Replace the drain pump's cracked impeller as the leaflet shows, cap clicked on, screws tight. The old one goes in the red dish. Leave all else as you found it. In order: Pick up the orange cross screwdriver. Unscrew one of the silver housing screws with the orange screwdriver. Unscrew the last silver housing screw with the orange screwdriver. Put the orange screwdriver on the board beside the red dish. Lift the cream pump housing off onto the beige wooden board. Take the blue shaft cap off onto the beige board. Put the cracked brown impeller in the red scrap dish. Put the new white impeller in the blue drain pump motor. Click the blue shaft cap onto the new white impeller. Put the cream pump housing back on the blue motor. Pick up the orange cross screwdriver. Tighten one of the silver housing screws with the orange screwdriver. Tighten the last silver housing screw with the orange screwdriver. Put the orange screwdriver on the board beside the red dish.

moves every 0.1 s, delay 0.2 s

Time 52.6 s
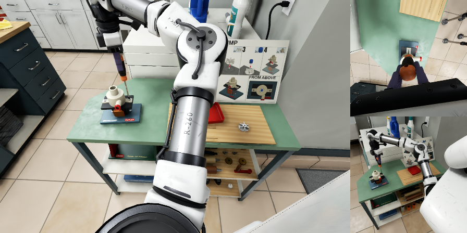C548 R445580389500600499542499409031e511537329 E476548

R502503499500437501500
R503503499501436502500
R503503499501436502500e507506500
R503503500501436501500
R502503500501436501500
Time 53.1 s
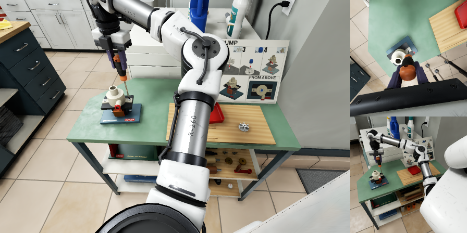C548 R445579388500600500600500492031e514541330 E476548

R503503501501436501500
R503503501501436501500
R503503502501436501500
R502503503501436501500
R502503503500437501500
